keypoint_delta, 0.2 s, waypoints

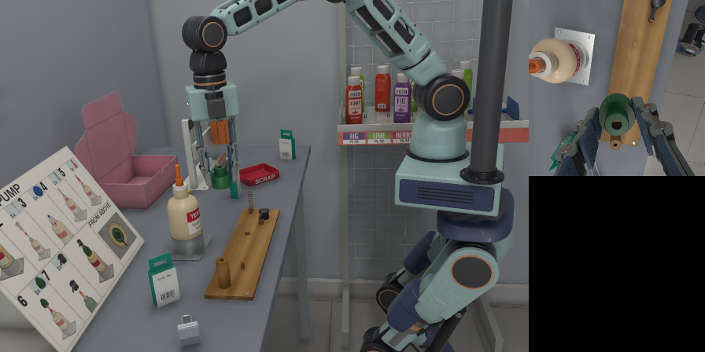R -119 371 976, 0 100 0, 96 0 27, 40. Base. Camera 574, -3 37 93, 100 7 0

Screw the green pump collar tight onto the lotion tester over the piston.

R484483508511500487487500514 B500500500
